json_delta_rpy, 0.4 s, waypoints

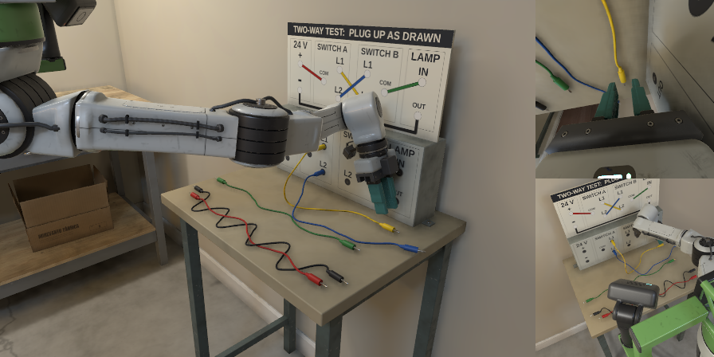R 989 -225 58, 5 -34 -94, 100 1 5, 26. Base. Camera 249 -712 499, 58 71 -40, 77 -63 -2

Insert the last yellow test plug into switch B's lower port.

{"arm": {"position": {"x": -1.8, "y": -8.7, "z": -39.2}, "rotation": {"roll": -0.6, "pitch": 3.0, "yaw": 0.9}}, "base": {"forward": 0.0, "left": 0.1, "turn_left": 0.0}}
